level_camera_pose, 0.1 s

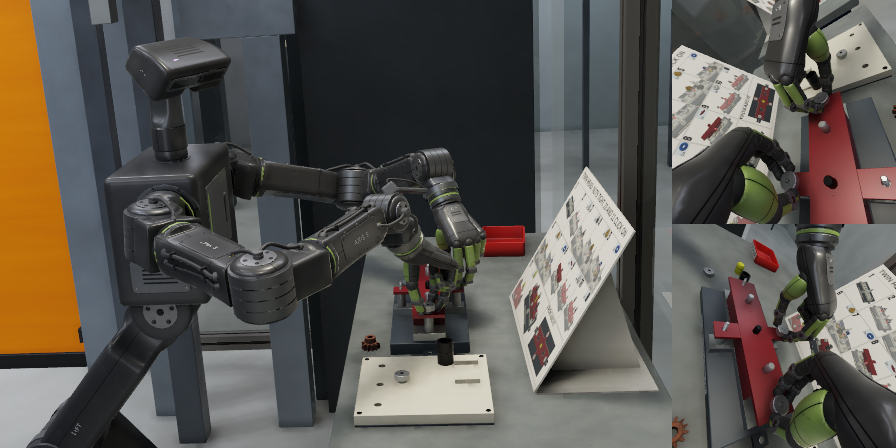R 118 617 1567, 0 100 0, 74 0 67, 16, tips 15 31 124, 24 63 125, 6 62 125, -10 40 60, -21 40 55. L 183 615 1686, 1 100 1, -38 -1 93, 16, tips 16 -31 124, 24 -63 125, 6 -62 124, -9 -40 60, -21 -39 54. Base. Camera 703, -2 28 96, 100 7 0
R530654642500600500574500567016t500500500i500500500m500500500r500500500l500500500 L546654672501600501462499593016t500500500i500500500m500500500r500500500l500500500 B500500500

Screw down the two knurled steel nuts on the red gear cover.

R529654642500600501594500534001t503517494i498490497m500492497r500501497l500501498 L546654672501600501500499600002t500484495i498511497m500506497r500499497l500499498
